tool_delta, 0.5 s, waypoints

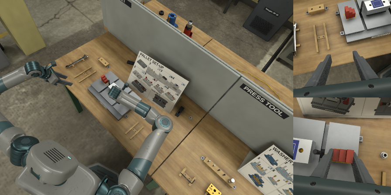R -17 1172 637, 29 91 29, 71 0 -70, 48. L -428 1057 713, 40 85 34, 65 0 -76, 60. Base. Camera 1239, 9 86 50, 99 -10 0

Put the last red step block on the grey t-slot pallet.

R500501498500500500514 L500500500
